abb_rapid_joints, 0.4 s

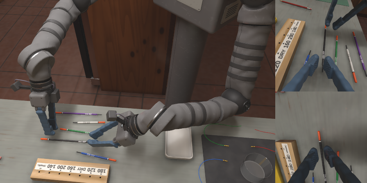R joints 70 9 -74 55 -136 82 62, 708 -6 47, 23 24 -94, -64 -69 -33, 14. L joints 17 18 -13 101 -151 75 -52, 619 121 44, 57 -59 -57, -72 -69 0, 12. Camera 770 515 728, -44 -50 -75, -75 66 0
T_ROB_R: MoveAbsJ [70.3,9.2,-73.9,54.7,-135.7,82.2,62.2], vmax, fine, tool0;
T_ROB_R: g_MoveTo 13.6;
T_ROB_L: MoveAbsJ [16.6,18.1,-12.9,100.5,-151.5,74.9,-51.7], vmax, fine, tool0;
T_ROB_L: g_MoveTo 11.8;

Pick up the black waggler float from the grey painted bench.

T_ROB_R: MoveAbsJ [70.9,8.1,-74.4,52.5,-135.6,83.5,62.5], vmax, fine, tool0;
T_ROB_L: MoveAbsJ [16.6,18.1,-12.9,100.2,-151.3,74.7,-52.0], vmax, fine, tool0;
